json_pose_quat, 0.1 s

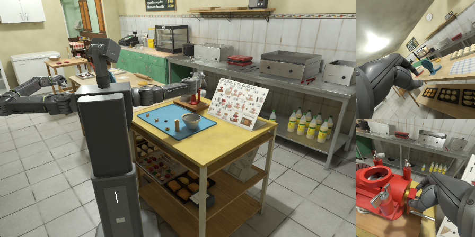R 607 -662 173, 48 23 -85, 45 -90 1, 13, tips 11 22 104, 12 57 105, 5 38 53, -8 36 47, -18 35 43. L 541 323 314, 55 -36 -76, -74 23 -64, 7, tips 12 -26 104, 13 -53 105, 5 -37 62, -8 -34 55, -18 -33 50. Base. Camera -1173 -175 765, 89 -15 -42, -18 -98 -3
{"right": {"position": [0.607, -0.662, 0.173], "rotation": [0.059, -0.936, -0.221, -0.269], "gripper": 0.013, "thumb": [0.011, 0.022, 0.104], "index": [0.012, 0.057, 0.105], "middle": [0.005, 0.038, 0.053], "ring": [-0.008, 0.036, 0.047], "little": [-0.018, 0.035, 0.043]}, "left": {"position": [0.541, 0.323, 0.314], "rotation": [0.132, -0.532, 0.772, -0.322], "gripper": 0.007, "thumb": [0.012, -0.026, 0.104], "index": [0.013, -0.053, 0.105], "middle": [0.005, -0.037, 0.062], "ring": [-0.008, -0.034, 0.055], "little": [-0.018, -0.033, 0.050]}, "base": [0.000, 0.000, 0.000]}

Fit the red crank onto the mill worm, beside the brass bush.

{"right": {"position": [0.607, -0.661, 0.174], "rotation": [0.057, -0.936, -0.219, -0.270], "gripper": 0.014, "thumb": [0.011, 0.021, 0.104], "index": [0.012, 0.058, 0.105], "ring": [-0.009, 0.037, 0.047]}, "left": {"position": [0.541, 0.324, 0.314], "rotation": [0.131, -0.532, 0.772, -0.323], "thumb": [0.012, -0.025, 0.104], "index": [0.012, -0.053, 0.105], "middle": [0.005, -0.036, 0.062], "little": [-0.018, -0.033, 0.049]}}
